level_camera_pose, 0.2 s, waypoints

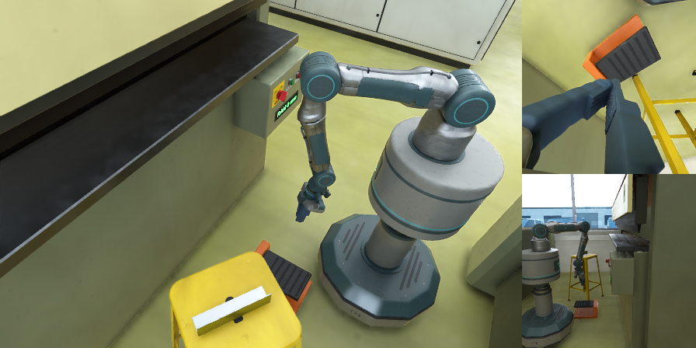R 219 1086 809, -20 98 -6, 9 -5 -99, 0. Camera 1509, 4 72 69, 100 -6 0
R555772452480598494509495401000

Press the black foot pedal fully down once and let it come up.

R554781442481598493511495401000
